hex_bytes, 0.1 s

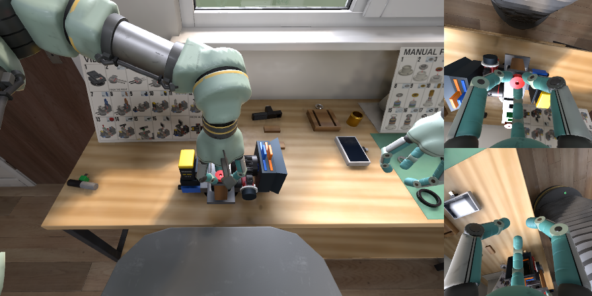R 400 378 261, 0 100 0, -76 0 -65, 33, tips 0 -25 147, 22 12 147, -21 12 146. L -5 396 262, -1 100 0, -78 0 -63, 20, tips 0 16 146, 17 -9 146, -16 -9 146. Base. Head -1 49. Camera 567, 0 76 66, 100 0 0

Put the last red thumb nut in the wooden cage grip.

800800800800800800C46800800800800800800800800800800800800800800800DA680082B80D8307E680E7D87EE80D800800800800800
